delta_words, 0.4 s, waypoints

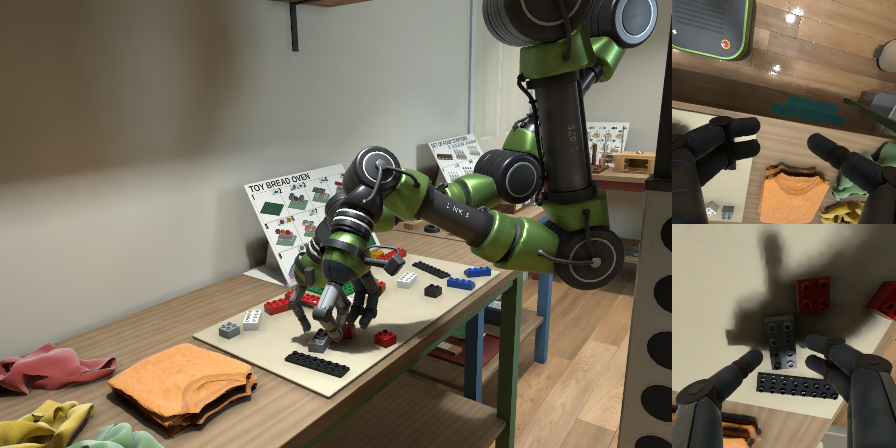R -51 463 953, 2 100 -1, 95 -2 -31, 43, tips 0 -30 146, 12 29 147, -12 29 146. L 2 355 700, -3 100 -5, -53 -6 -84, 42, tips 0 30 129, 12 -29 131, -12 -29 130. Base. Camera 1317, -1 26 97, 100 4 0

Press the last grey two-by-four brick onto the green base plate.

R down 22 tipaway 0 open 1t500499499i500500500m500501500 L right 0 tipaway 0 close 1t500499500i500501500m500501500 B500500500
